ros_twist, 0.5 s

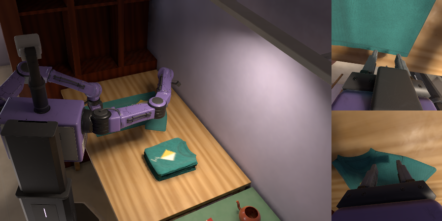R 537 -558 839, 0 0 -100, -90 -44 0, 53. L 356 -166 840, 0 0 -100, -90 -44 0, 52. Base. Camera -1060 -436 2119, 76 -7 -64, -2 -100 8

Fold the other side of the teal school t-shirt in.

right_twist: {linear: {x: 0.000, y: -0.001, z: -0.060}, angular: {x: 0.01, y: 0.00, z: 0.00}}
right_gripper: {position: 0.053}
left_twist: {linear: {x: 0.000, y: -0.001, z: -0.061}, angular: {x: 0.00, y: 0.00, z: 0.00}}
left_gripper: {position: 0.052}
cmd_vel: {linear: {x: 0.000, y: 0.000}, angular: {z: 0.000}}
